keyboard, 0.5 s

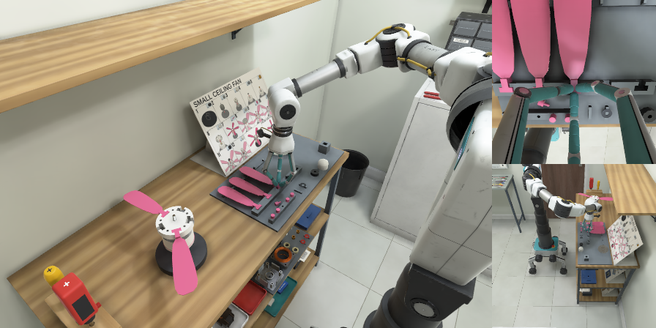R 110 701 795, 0 100 0, 92 0 39, 4, tips 0 -7 199, 8 5 200, -8 5 199. Base. Camera 1544, 0 61 79, 100 0 0

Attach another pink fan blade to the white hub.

> a24 r95 s21 e26
